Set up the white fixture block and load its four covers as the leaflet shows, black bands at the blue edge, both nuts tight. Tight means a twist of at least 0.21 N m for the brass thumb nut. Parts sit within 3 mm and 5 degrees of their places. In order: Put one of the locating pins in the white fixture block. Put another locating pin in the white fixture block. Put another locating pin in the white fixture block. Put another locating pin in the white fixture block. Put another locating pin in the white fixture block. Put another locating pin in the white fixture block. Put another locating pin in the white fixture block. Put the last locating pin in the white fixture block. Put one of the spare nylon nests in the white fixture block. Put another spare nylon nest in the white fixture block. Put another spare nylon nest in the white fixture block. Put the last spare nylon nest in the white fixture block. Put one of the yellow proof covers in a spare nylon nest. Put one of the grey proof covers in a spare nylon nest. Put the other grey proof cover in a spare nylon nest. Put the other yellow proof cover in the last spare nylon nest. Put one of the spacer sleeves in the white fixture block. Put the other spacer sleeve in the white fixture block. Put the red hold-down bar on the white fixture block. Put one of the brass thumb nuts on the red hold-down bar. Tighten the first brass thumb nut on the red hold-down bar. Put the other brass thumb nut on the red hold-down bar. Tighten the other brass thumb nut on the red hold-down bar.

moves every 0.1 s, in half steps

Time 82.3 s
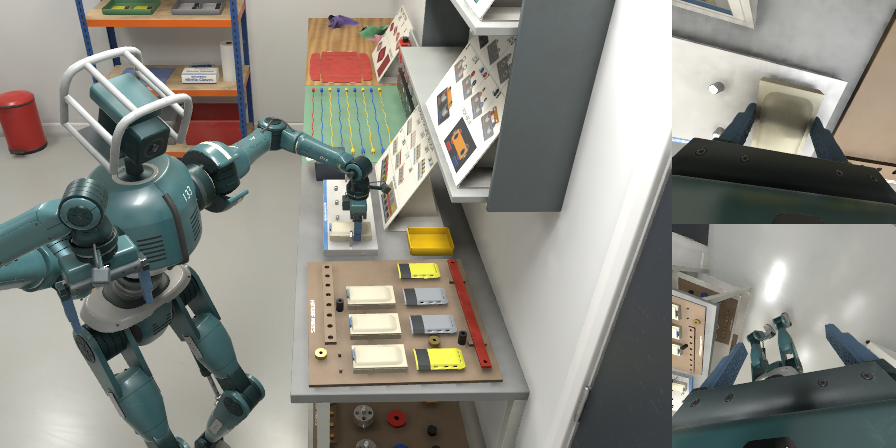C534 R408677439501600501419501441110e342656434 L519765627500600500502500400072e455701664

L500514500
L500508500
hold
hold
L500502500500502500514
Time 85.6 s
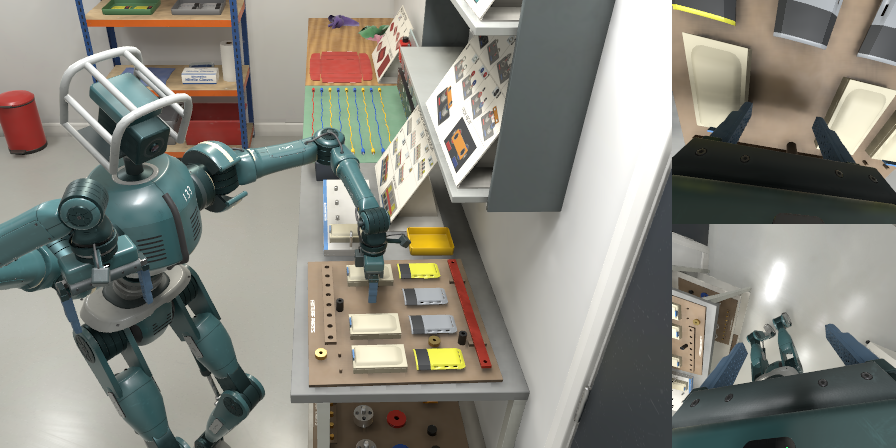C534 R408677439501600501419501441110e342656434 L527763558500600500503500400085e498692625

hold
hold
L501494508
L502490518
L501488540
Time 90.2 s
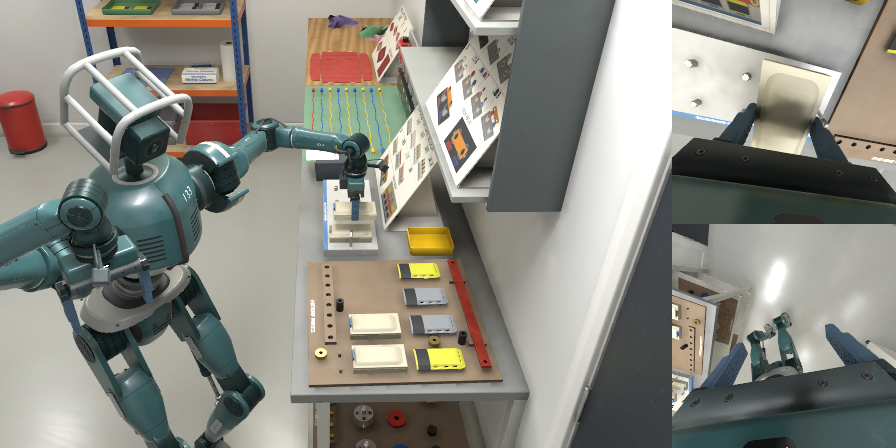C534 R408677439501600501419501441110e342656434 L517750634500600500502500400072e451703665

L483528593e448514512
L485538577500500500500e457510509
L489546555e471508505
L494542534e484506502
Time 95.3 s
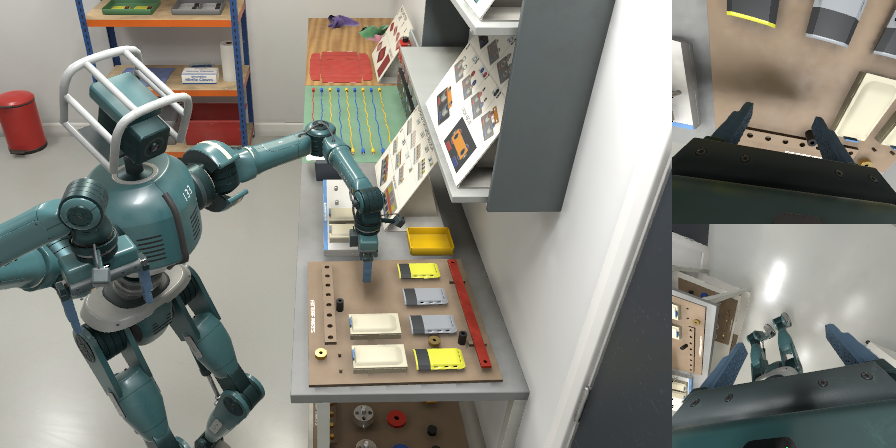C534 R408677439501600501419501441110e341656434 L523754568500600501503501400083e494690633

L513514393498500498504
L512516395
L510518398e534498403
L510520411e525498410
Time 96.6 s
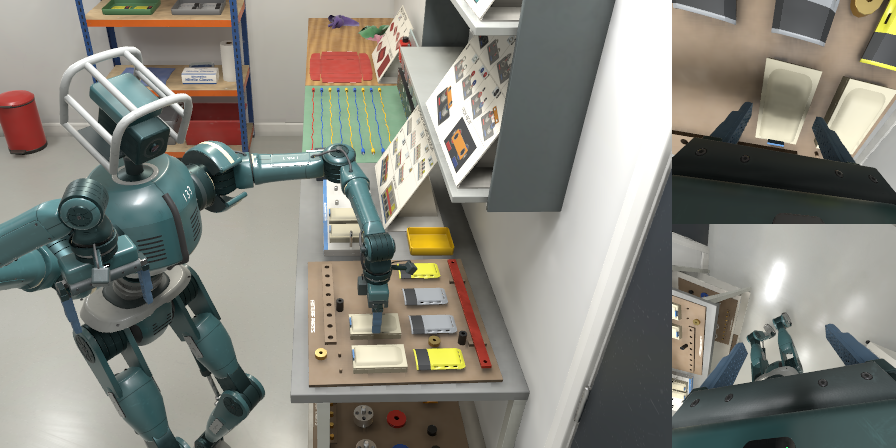C534 R408677439501600501419501441110e342656434 L528762530500600500503500400085e505691600

hold
L502510500
L502520500
L500530502
L500534500
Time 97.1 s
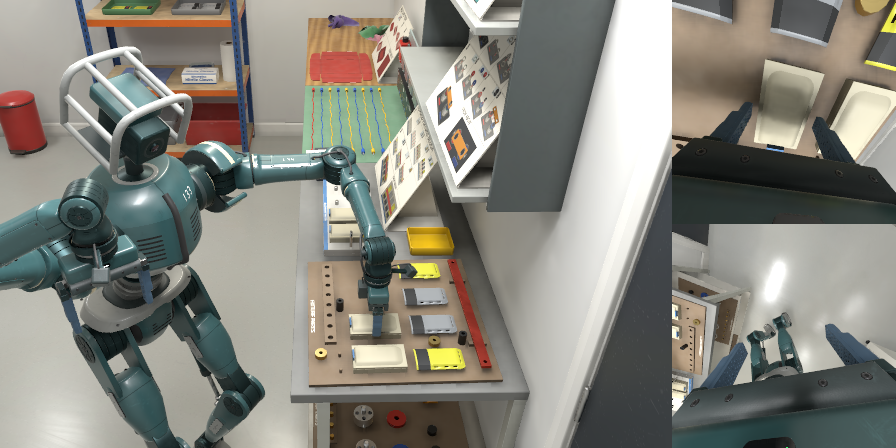C534 R408677439501600501419501441110e342656434 L528766530500600500503500400085e505693599

L500530500500498500500
L500520500
L500510500
hold
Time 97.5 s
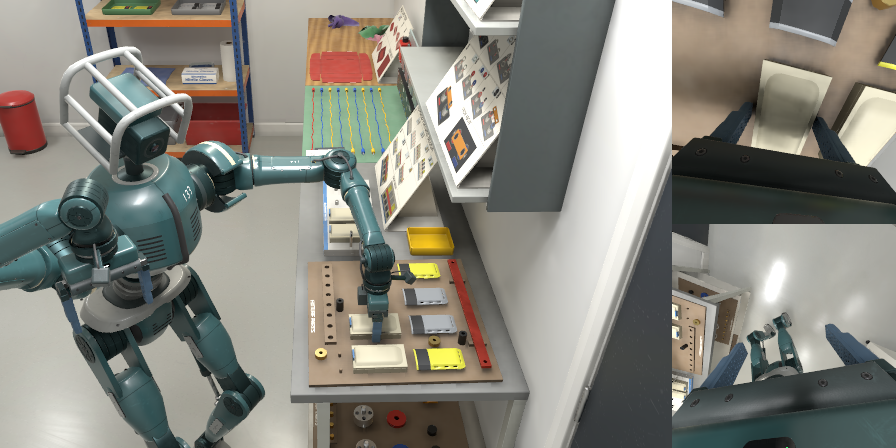C534 R408677439501600501419501441110e342656434 L528770530500600500504500400085e505695599

hold
L500500500500500500460
L500500500500500500460
L500500500500500500460
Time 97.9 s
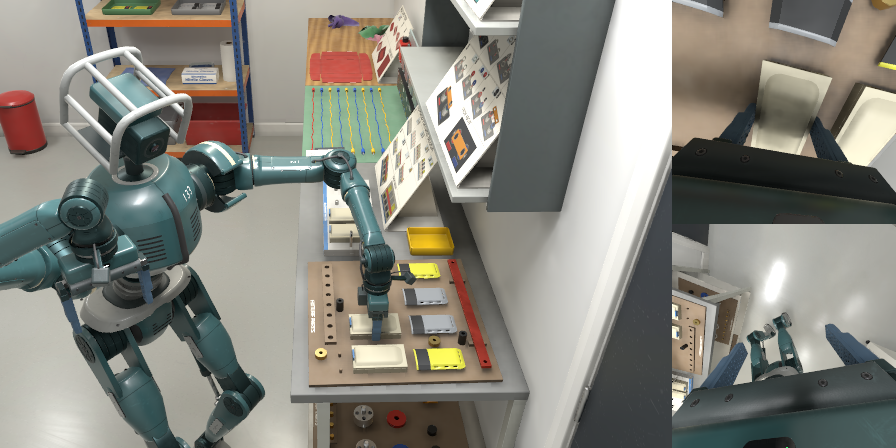C534 R408677439501600501419501441110e342656434 L528770530500600500504500400072e505695598

L500500500500500500460
L500496500500500500490
L500486502500500500490
L499470506500500500490
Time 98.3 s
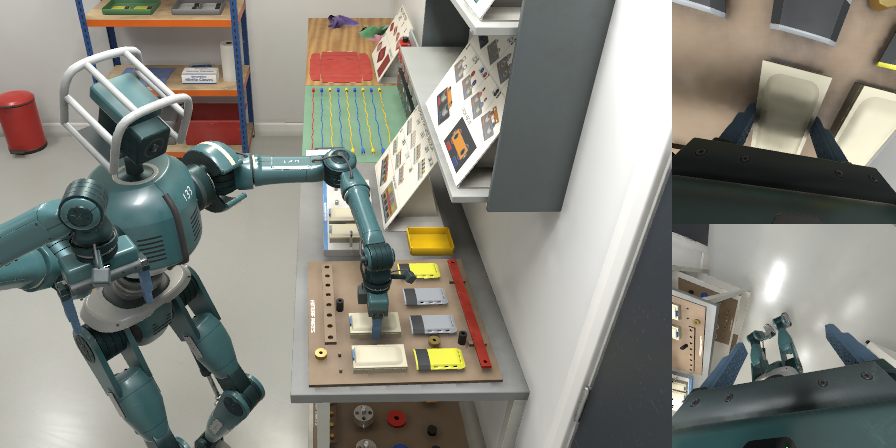C534 R408677439501600501419501441110e342656434 L528769531500600500504500400072e505694599

L497448522
L497432544
L494434572
L491446592
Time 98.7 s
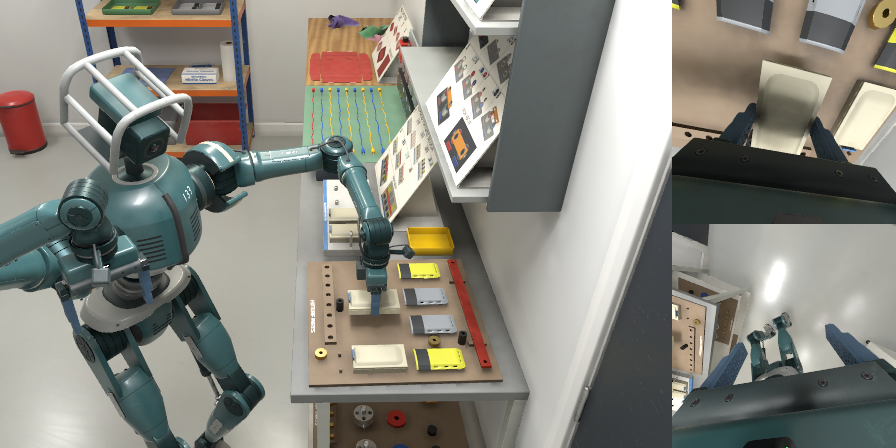C534 R408677439501600501419501441110e342656434 L527756542501600500504500400072e503690609

L490462604500502500500
L489472607
L489480611
L489484611
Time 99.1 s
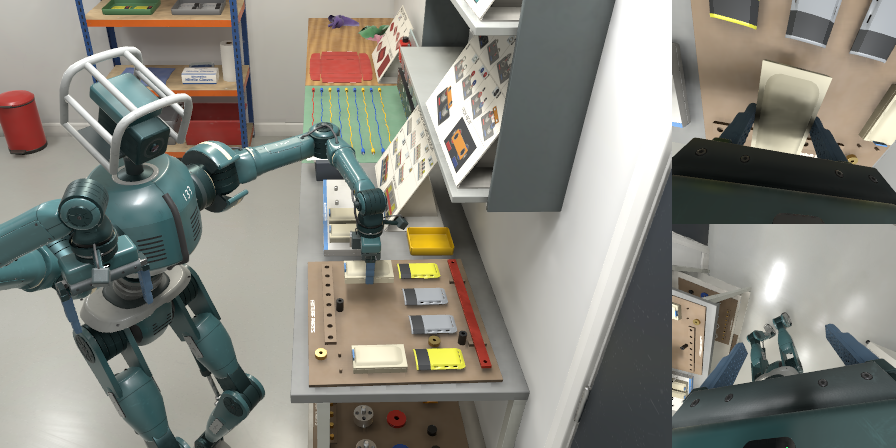C534 R408677439501600501419501441110e342656434 L525751564501600499503499400072e495690630

L489488611
L489490611
L489490611
L489490611
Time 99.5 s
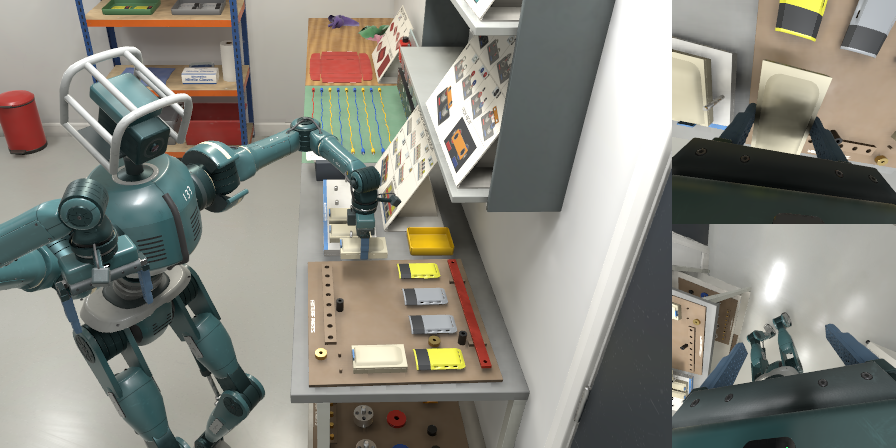C534 R408677439501600501419501441110e342656434 L522749587501600499503499400072e481694648

L489488611
L489490611e423530551
L489490611
L489490609
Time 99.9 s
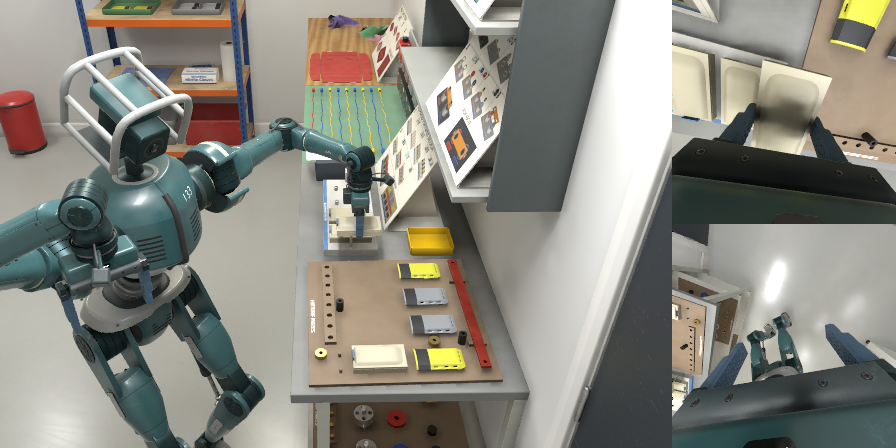C534 R408677439501600501419501441110e342656434 L519747610501600499503499400072e465699659

L489490611502502500500
L491490612e439524523
L491490612e441520519
L489492609e444504518
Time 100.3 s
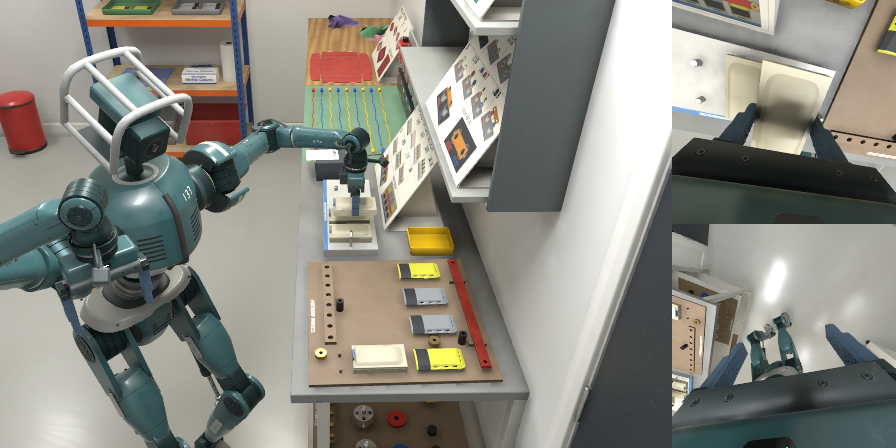C534 R408677439501600501419501441110e342656434 L517745631501600499502499400072e452704665

L489496609e448490516
L489500607e456480513
L490508606e463484510
L490516602
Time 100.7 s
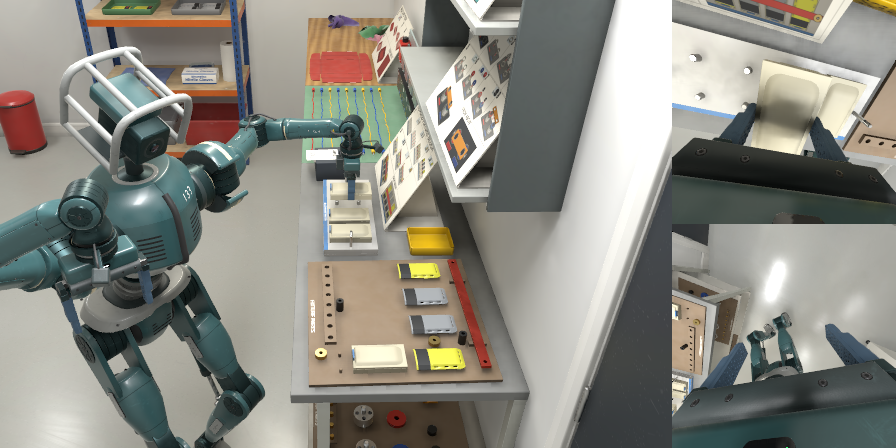C534 R408677439501600501419501441110e342656434 L515745653500600500502500400072e442701667

L491534594
L495548580
L495560556
L496560532e496512500
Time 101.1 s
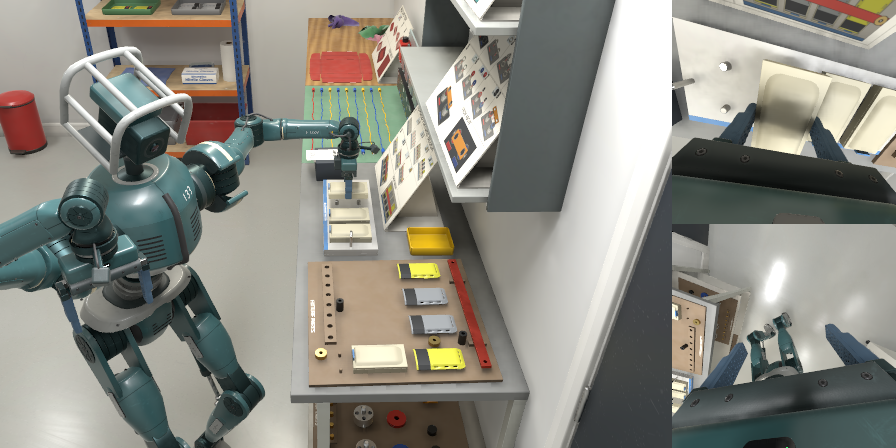C534 R408677439501600501419501441110e342656434 L513756670500600500502500400072e438701668

L498546514
L500528504
L500512500
hold
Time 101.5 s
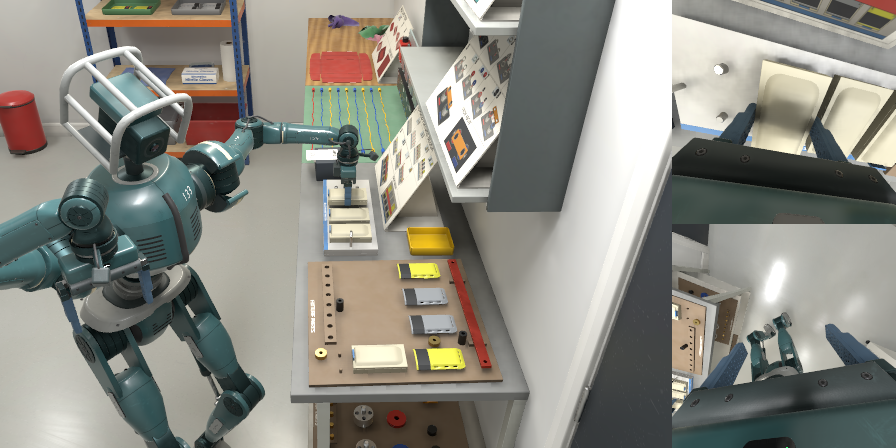C534 R408677439501600501419501441110e342656434 L513762672500600500502500400072e438703668

hold
L502504500500500502500
L504510500
L502516500
L500518500
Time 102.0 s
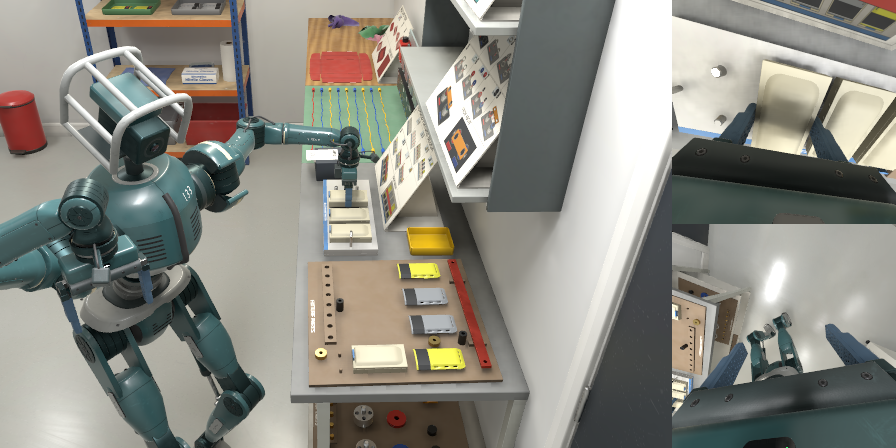C534 R408677439501600501419501441110e342656434 L513763672499600500502500400072e439703668

L500516500
L502512500
L500508500
hold
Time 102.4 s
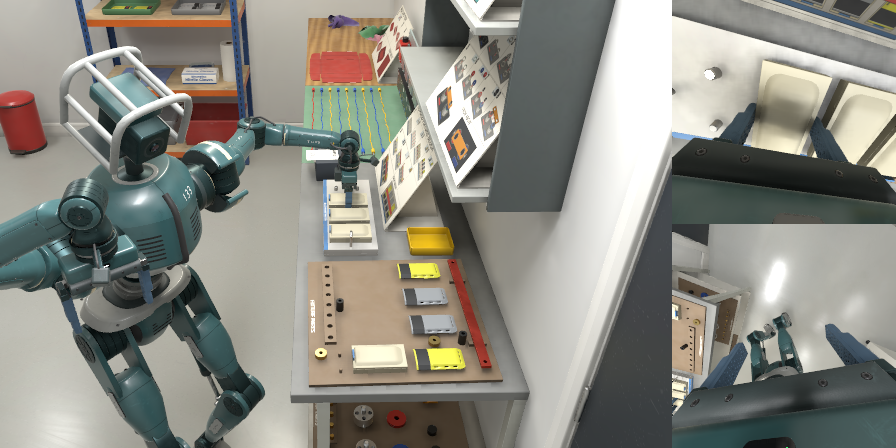C534 R408677439501600501419501441110e342656434 L513767672499600500502500400072e440703668

hold
hold
L500502500500500500514
L500502500500500500507
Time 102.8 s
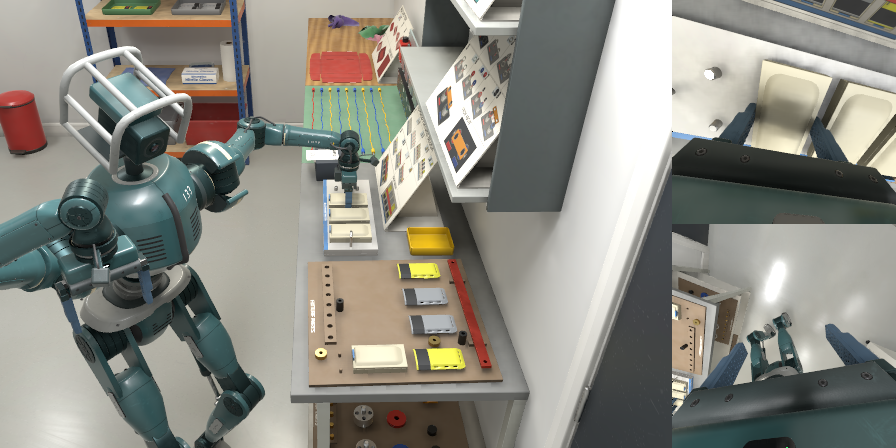C534 R408677439501600501419501441110e342656434 L513767672499600500502500400077e440703668

hold
hold
hold
L500488500
